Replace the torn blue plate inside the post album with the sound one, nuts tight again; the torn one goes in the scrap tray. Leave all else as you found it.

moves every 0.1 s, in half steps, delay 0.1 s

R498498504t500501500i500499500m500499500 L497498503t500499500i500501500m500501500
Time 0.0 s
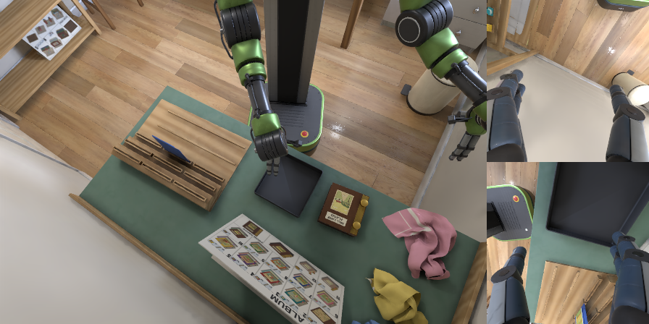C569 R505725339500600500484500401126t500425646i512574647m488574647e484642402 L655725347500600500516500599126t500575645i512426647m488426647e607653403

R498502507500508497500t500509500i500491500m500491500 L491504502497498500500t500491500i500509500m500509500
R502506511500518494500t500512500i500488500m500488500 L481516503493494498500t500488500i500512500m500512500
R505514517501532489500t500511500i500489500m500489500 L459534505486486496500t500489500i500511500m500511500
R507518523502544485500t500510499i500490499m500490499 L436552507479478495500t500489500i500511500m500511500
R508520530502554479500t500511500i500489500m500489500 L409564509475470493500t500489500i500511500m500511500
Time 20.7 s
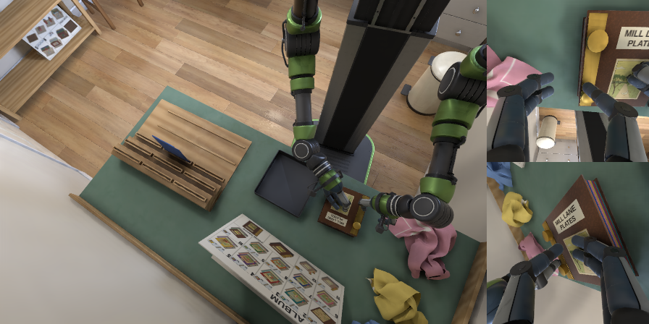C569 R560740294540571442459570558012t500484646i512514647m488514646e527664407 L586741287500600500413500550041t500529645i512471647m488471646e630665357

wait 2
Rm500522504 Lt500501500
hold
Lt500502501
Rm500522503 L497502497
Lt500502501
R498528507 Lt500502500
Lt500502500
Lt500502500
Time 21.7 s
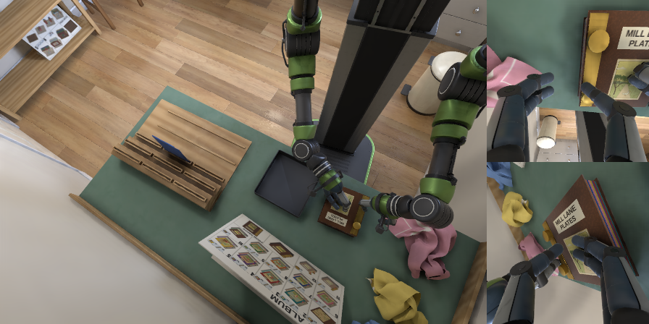C569 R560740294540571442459570558013t500484646i512515647m488514647e527664407 L586741287500600500413500550041t500529645i512471647m488471646e630665356

L501500499t500502500
L515500502t500502500
L528500507500502500500
L533502519
L528502531
L515502540
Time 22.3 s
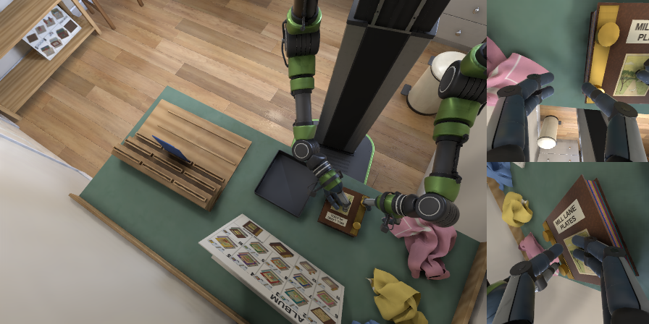C569 R560740294540571442459570558013t500484646i512515647m488514647e527664407 L591741290500600500414500551040t500528645i512471647m488471646e631665360

Ri500518503 L499502544t500503501
Rm500521503 L482504540
L470504530t500506501
L463502512t500508501
L459502494t500510502
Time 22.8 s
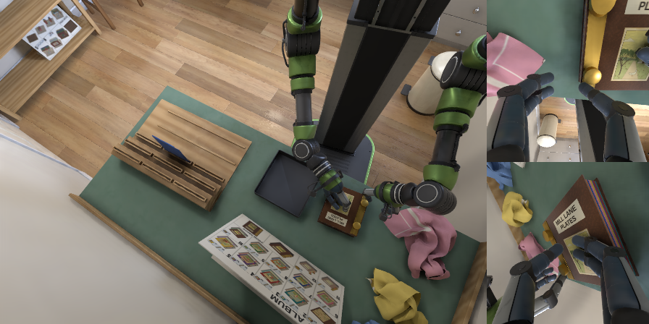C569 R560740294540571442459570558013t500484646i512515647m488514647e527664407 L588741297500600500414500551039t500527645i512471647m488471646e633665365

L462500475
L467500460t500504501
L480500456
L492500456t500497499
L510500464t500496499
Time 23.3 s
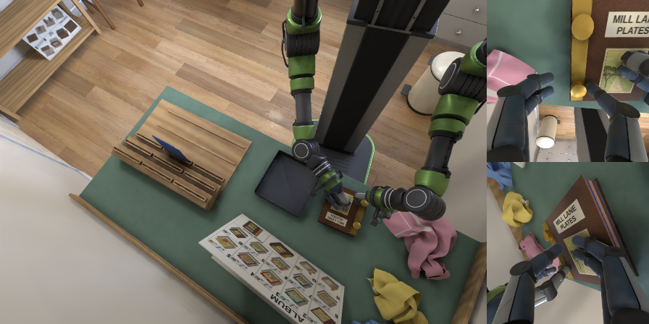C569 R560740294540571442459570558013t500484646i512515647m488514647e527664407 L583741291500600500414500551048t500536647i512471647m488471646e631665358

Ri500517503 L524500470t500495499
L536502486t500495499
L540502499
L539502516t500496500
L531502531
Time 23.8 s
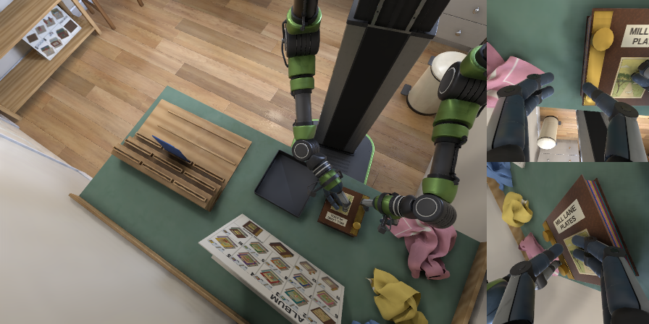C569 R560740294540571442459570558013t500484646i512515647m488514647e527664407 L590741288500600500414500551040t500528645i512471647m488471646e631665358

L516502542t500499500
L499502544
L483502537t500502500
Rm500520504 L470502527t500504501
L461500511t500505501
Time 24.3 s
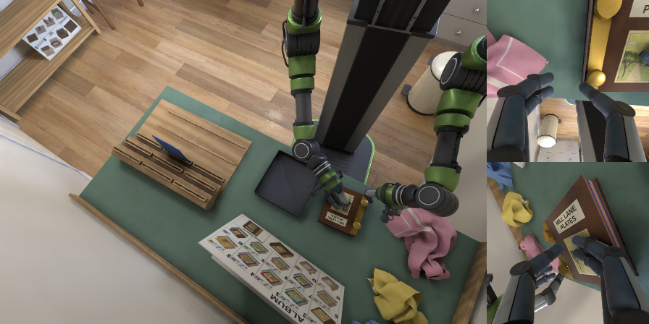C569 R560740294540571442459570558013t500484646i512515647m488514647e527664407 L590741296500600500414500551036t500525644i512471647m488471646e633665365

L459500494t500507502
Rm500520503 L462500475t500507501
L465498459t500506501
L478498452t500501500
L492500453t500497500
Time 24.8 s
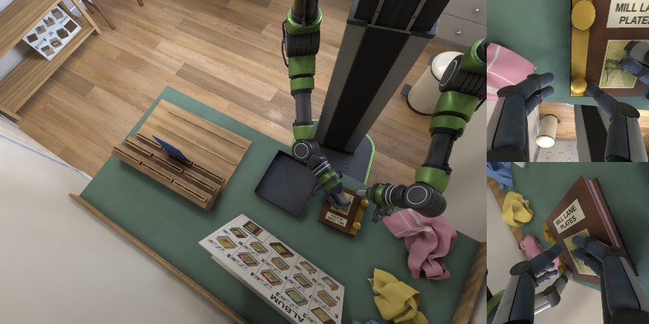C569 R559740294540571442459570558013t500484646i512514647m488514647e527664407 L583741292500600500414500551048t500536646i512471647m488471646e631665360

Ri500516503m500520503 L510500461t500496499
L524500470t500495499
Rm500519503 L536500486t500495499
L540502499t500495499
L539502516
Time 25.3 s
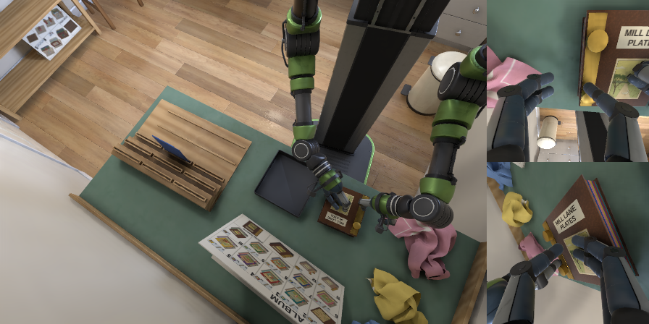C569 R559740294540571442459570558013t500484646i512514647m488514647e527664407 L588741287500600500414500551041t500529645i512471647m488471646e630665357

Ri500516503 L531502531t500497500
L515502540
Ri500516503 L498502542t500501500
Ri500516502 L483502537t500503500
Rm500519502 L470502527t500505501
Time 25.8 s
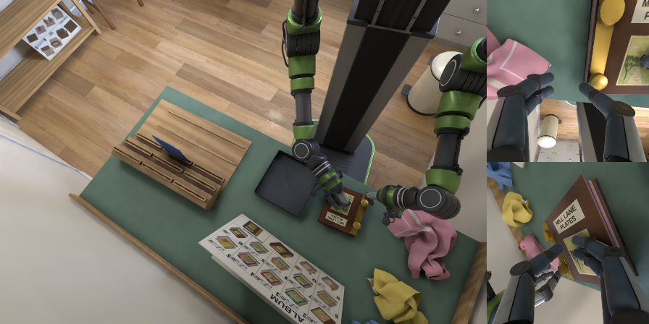C569 R560740294540571442459570558013t500484646i512514647m488514647e527664407 L590741295500600500414500551036t500524644i512471647m488471646e633665364

L464502511
L459500494t500508502
R501528507i500517503 L462500475t500508501
L467500460
Rm500521504 L478500452t500501500
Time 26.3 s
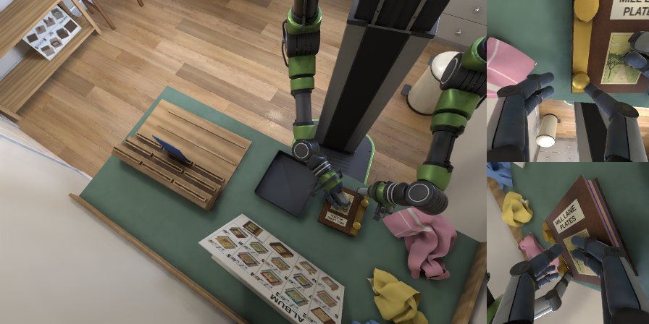C569 R560740294540571442459570558012t500484646i512513646m488513646e527664407 L584741295500600500414500551047t500535646i512471647m488471646e632665362

Ri500518504 L492500453t500498500
L510500461t500496500
L521500470t500496500
Rm500521504 L521500481t500495500
hold
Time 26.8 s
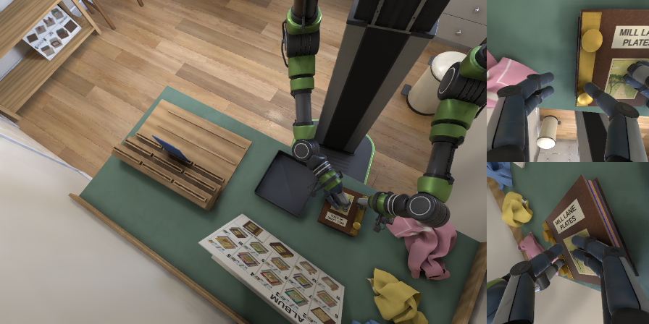C569 R560740294540571442459570558012t500484646i512514647m488514646e527664407 L585741287500600500414500551044t500533646i512471647m488471646e630665356

Rm500521504 Lt500496499
Rm500521504 Lt500497499
hold
Lt500501500
L508500500
L522500504
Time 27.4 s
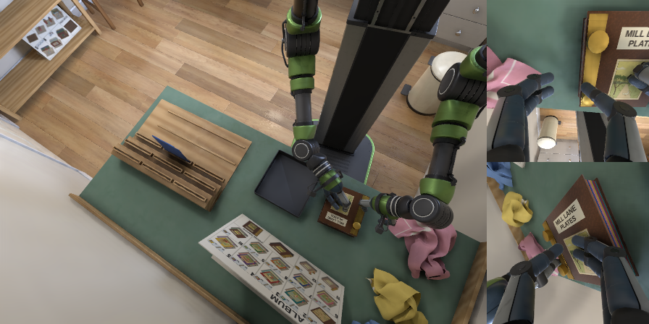C569 R560740294540571442459570558013t500484646i512514647m488514647e527664407 L586741287500600500414500551041t500530645i512471647m488471646e630665356

L533502513
L534502526
L524504538t500501500
L508502544
L491504543t500504501
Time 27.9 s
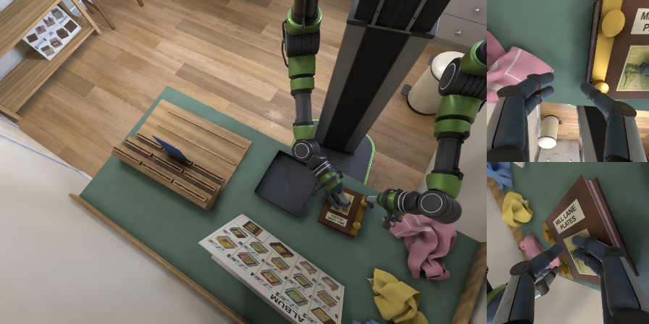C569 R560740294540571442459570558013t500484646i512514647m488514647e527664407 L591741292500600500414500551038t500527645i512471647m488471646e632665362

L476502536
L465502521t500507501
L459502502
L461502484t500508501
L465502467
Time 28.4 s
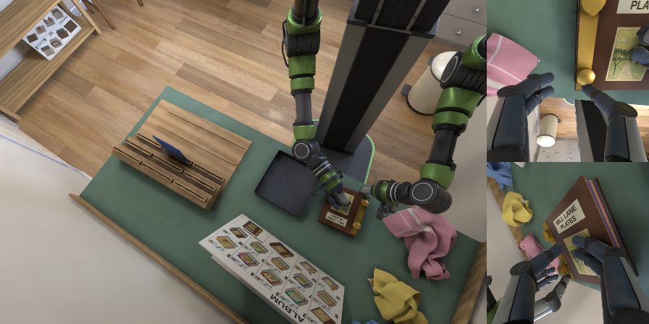C569 R560740294540571442459570558013t500484646i512514647m488514647e527664407 L585741296500600500414500551046t500535646i512471647m488471646e633665364

L475500458
Rm500520504 L488502457t500498500
L502500460t500496500
Rm500520503 L517500468t500495500
L529500479t500495500
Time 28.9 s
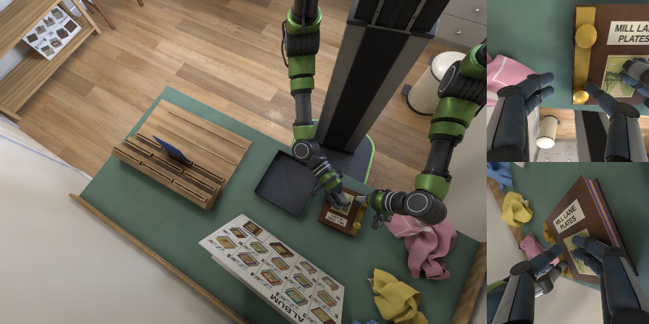C569 R560740294540571442459570558013t500484646i512514647m488514647e527664407 L583741288500600500414500551045t500534646i512471647m488471646e630665357

Rm500520503 L540502494
L542502508t500497499
Rm500520503 L536502524
L521502535
L506500540500500500500
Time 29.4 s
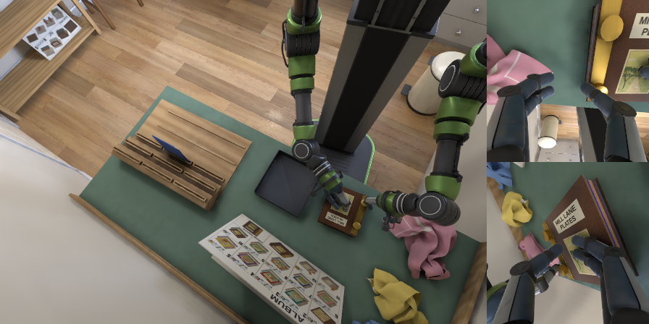C569 R560740294540571442459570558013t500484646i512514647m488514647e527664407 L591741291500600500414500551039t500527645i512471647m488471646e632665361

L490500539
L476500533t500503501
L466502520t500504501
L463502501t500505501
L463502483
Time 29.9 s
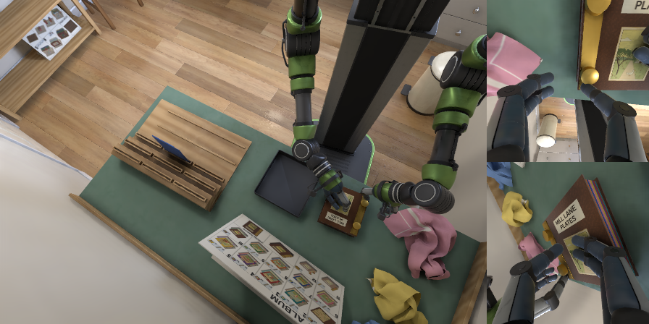C569 R560740294540571442459570558013t500484646i512514647m488514647e527664407 L587741297500600500414500551042t500530646i512471647m488471646e633665365

Ri500517504 L466500469
L475500458
L490500456t500497500
Ri500517503 L505500458t500496499
L519500467t500495499
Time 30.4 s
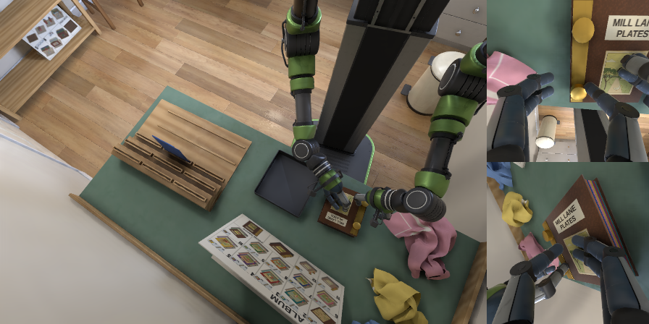C569 R560740294540571442459570558013t500484646i512514647m488514647e527664407 L583741290500600500414500551045t500534646i512471647m488471646e631665358

L531500478t500495499
L540502494t500496499
L539502508t500497500
L534502523
L521502535
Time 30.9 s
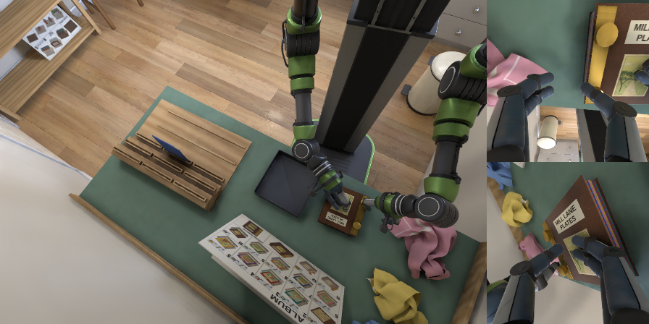C569 R560740294540571442459570558013t500484646i512514647m488514647e527664407 L590741289500600500414500551038t500527645i512471647m488471646e631665359

L506500540t500502501
Ri500517502m500520502 L490502539t500503501
L477502531t500504501
L467502517t500505501
L460500501t500506501
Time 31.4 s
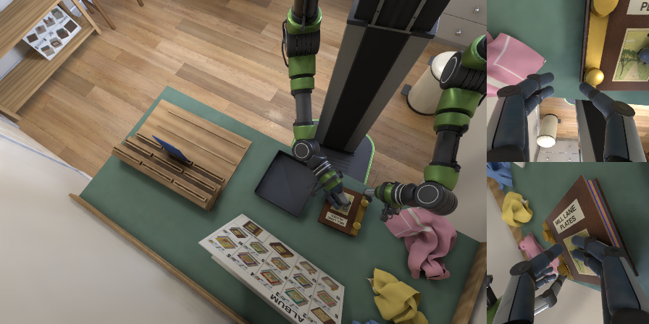C569 R560740294539571442459570558012t500484646i512514646m488513646e527664407 L589741296500600500414500551040t500528646i512471647m488471646e633665365

L455500492t500505500
Rm500521504 L451500490
L456498494500512500500
Rm500522504 L470498500500534500500t500498500
Ri500518504 L484496501501542501500
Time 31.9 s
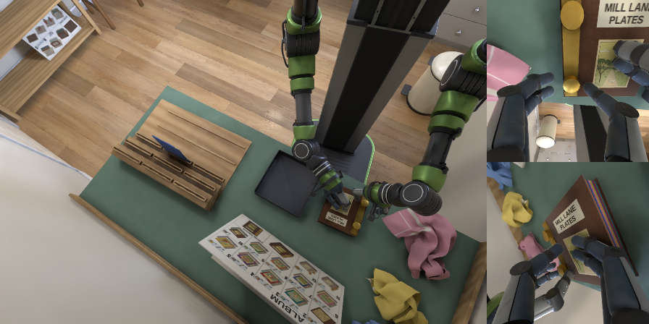C569 R560740294540571442459570558012t500484646i512514646m488514646e527664407 L580741296500600500417500556044t500533646i512471647m488471646e632665361

L493496501501532501500t500498500
Rm500522504
hold
hold
hold
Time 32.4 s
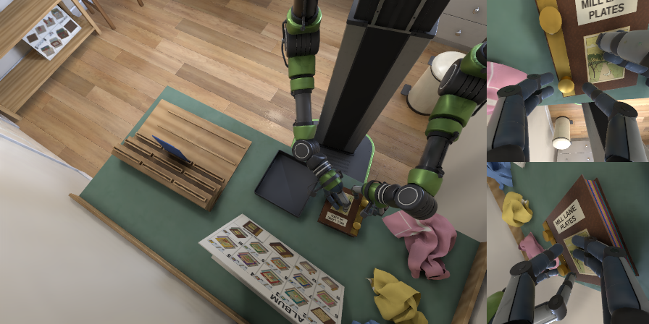C569 R560740294540571442459570558013t500484646i512514647m488514647e527664407 L579740296500600500426500567042t500531646i512471647m488471646e631665359

L500502497t500494500i500505500m500505500
hold
Rm500521504 Lt500494500i500505500
Lt500494500i500505500m500505500
Lt500494500i500505500m500504500
Lt500494500i500505500m500504500
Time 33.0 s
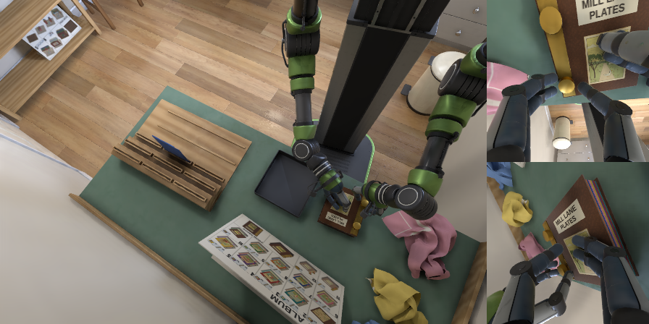C569 R560740294540571442459570558013t500484646i512515647m488515647e527664407 L579740296500600500426500567026t500522646i512478647m488478646e631665358

Lt500494500i500505500m500504500
Lt500494500i500505500m500504500
Lt500499500i500505500m500504500
Li500501500m500501500
Lt500495498i500503499m500502499
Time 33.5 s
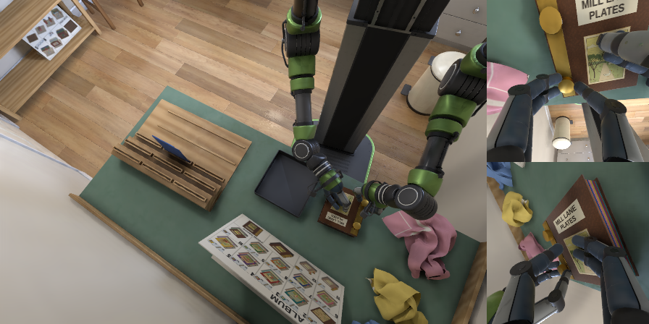C569 R560740294540571442459570558013t500484646i512515647m488515647e527664407 L579740296500600500426500567019t500518646i512483647m488482647e631665359

Ri500516503 L499500499500498500500t500490496i500505498m500504498
Rm500520503 L499500499500486500500t500488495i500507497m500507497
L499500499500470500500t500489496m500507498
L500500497500458500500
L500500497500454500500
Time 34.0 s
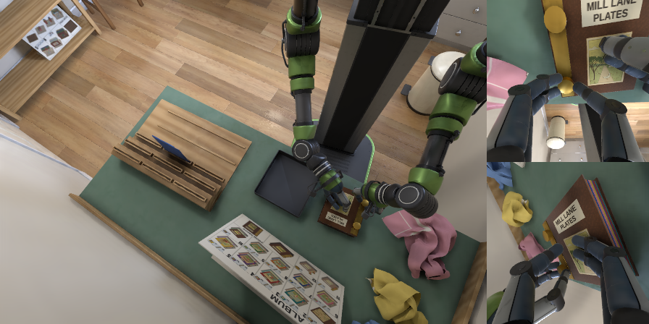C569 R560740294540571442459570558013t500484646i512514647m488514647e527664407 L579740296500600500418500557016t500516645i512483646m488482646e632665360

L500498497500452500500
L500494497500454500500
L500490497500466500500
L499484499
L499478499
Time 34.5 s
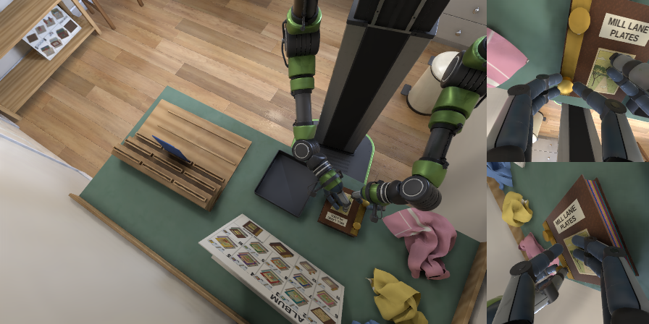C569 R560740294540571442459570558013t500484646i512514647m488514647e527664407 L579738296500600500405500532016t500515645i512483646m488482646e634665365

Rm500519503 L499476499
L500476500
L499480499
hold
L500494497
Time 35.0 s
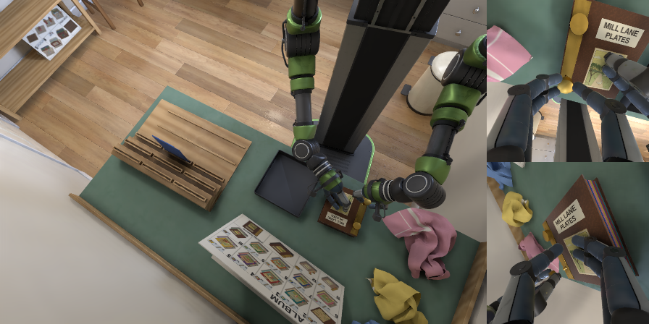C569 R560740294540571442459570558013t500484646i512514647m488514647e527664407 L579734296500600500405500532016t500515645i512483646m488482646e635664366

hold
hold
hold
L501500483500502500500t500492497i500508497m500508497
L505502463500504500500
L509506432500506500500
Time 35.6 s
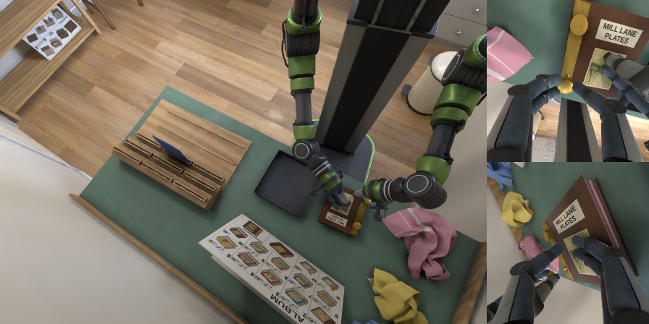C569 R560740294540571442459570558013t500484646i512514647m488514647e527664407 L580734295500600500405500532016t500516645i512483646m488482646e634665364

L512512409
L512518394
L512524394
L507524413
L501522435
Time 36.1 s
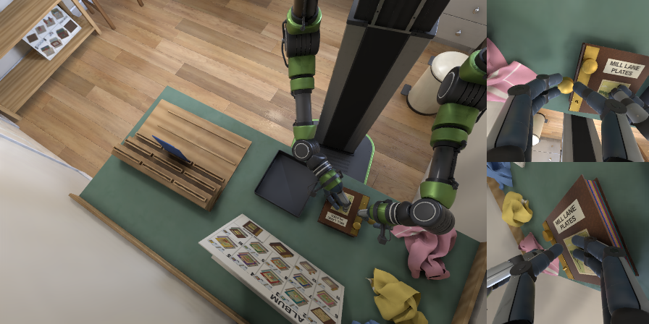C569 R560740294540571442459570558013t500484646i512514647m488514647e527664407 L582737276500600500406499534016t500516645i512483646m488482646e627664348

Ri500516502 L495518453
L492518461
L484522450499498499500
L476530438
L476532438500496500500
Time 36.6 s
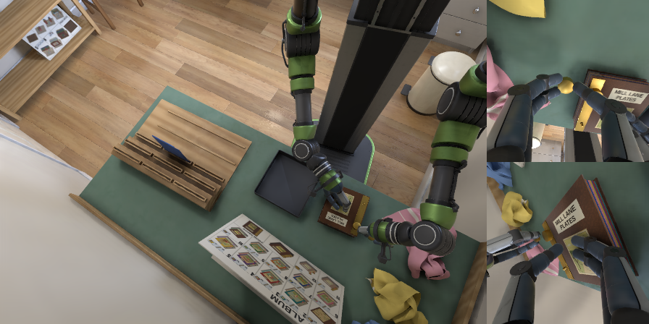C569 R560740294540571442459570558012t500484646i512513646m488514647e527664407 L580742266500600500406500534016t500516645i512483646m488482646e623662336

Ri500517504 L480532451500496500500
L489530470
Ri500518504 L494528484
L497526494
L499524499
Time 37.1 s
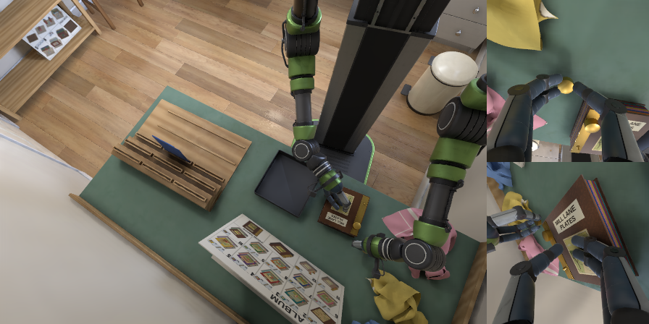C569 R560740294540571442459570558012t500484646i512514647m488514647e527664407 L577748258500600500405500532016t500516645i512484646m488482646e620659326

L500518500
Rm500520504
hold
hold
hold
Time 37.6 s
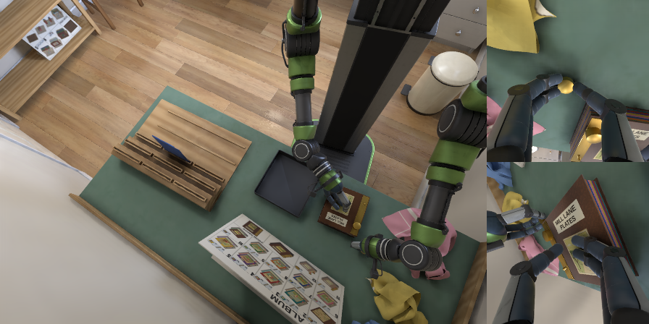C569 R560740294540571442459570558012t500484646i512514647m488514647e527664407 L577751258500600500405500532016t500516645i512484646m488482646e619658326

Lt500496499i500504499m500504499
Rm500520503 Lt500501500i500501500m500501500
Lt500501500i500498500m500498500
Lt500502500i500497500m500497500
Ri500518504 Lt500503500i500496500m500496500
Lt500509500i500492500m500492500
Rm500521503 Lt500511500i500491500m500492500
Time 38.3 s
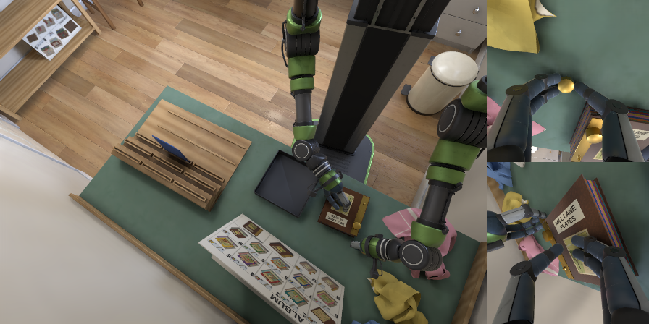C569 R560740294540571442459570558013t500484646i512514647m488514647e527664407 L577751258500600500405500532023t500520645i512480646m488479646e619658326

Ri500518503
hold
Li500498500
Lm500499500
hold
L499494499
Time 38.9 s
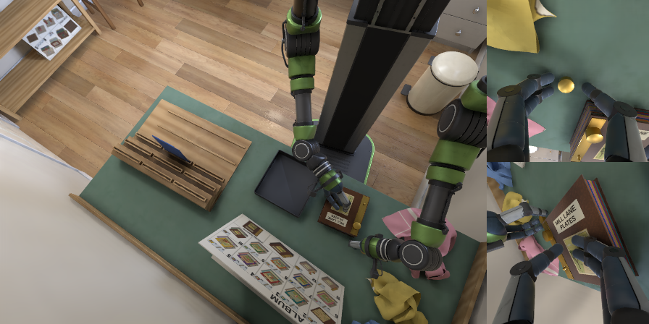C569 R560740294540571442459570558013t500484646i512514647m488514647e527664407 L577751258500600500405500532041t500530646i512471646m488471646e619658326

L499480499
L497464503500504500500
L493450507500510500500
L488444514500520500500
L482444522500530500500
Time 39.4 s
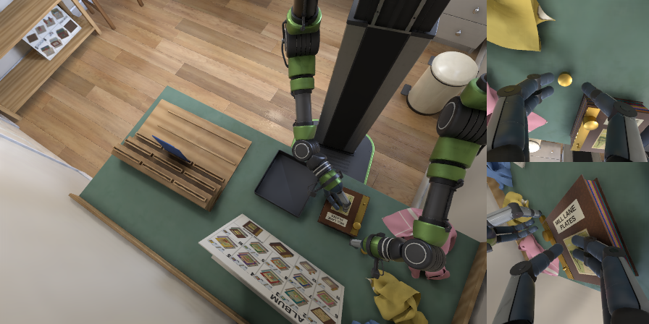C569 R560740294540571442459570558013t500484646i512514647m488514647e527664407 L576743259500600500407500537041t500530646i512471646m488471646e620660329

L482452525500532500500
L486466523501526499500
L489480529503522500500
Rm500522503 L487488542503524500500
Ri500518502 L483492561500530500500
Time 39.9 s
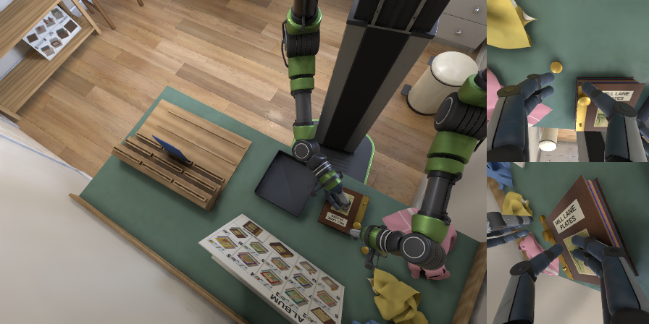C569 R560740294540571442459570558013t500484646i512514647m488514647e527664407 L573736265500600500416500554041t500530646i512471646m488471646e620661333

L482496576500536500500
L487506569500534500500
L492518548500524500500
L496528525
L498536510
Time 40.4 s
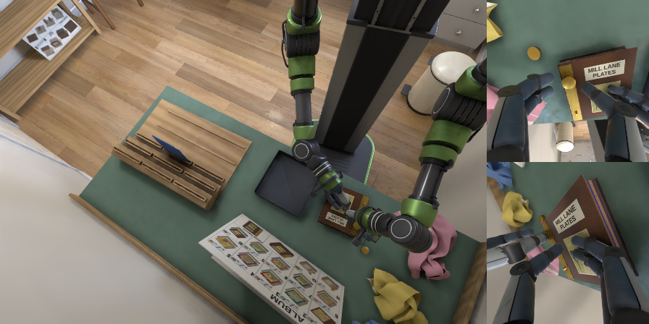C569 R560740294540571442459570558012t500484646i512514646m488514647e527664407 L570738277500600499428501570041t500530646i512471646m488471646e621662339

Ri500519504 L500532503
hold
hold
hold
L500502500500502500500t500501500
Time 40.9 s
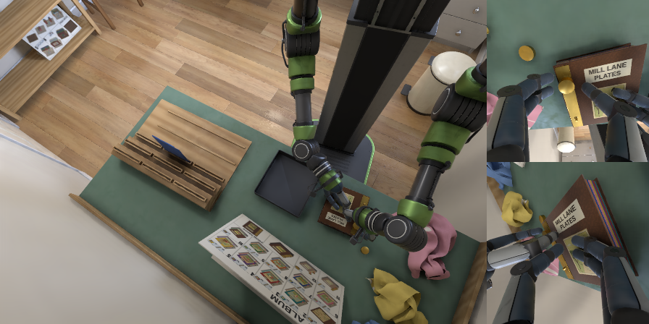C569 R560740294540571442459570558011t500485645i512514647m488514647e527664407 L570742277500600500428500570041t500530646i512471646m488471646e621662339

Ri500519504
Rt500498500m500523504
Lt500496500i500504500m500504500
Ri500519503 Lt500495500i500505500m500505500
Lt500495500
Rt500498500 Lt500495500i500505500m500505500
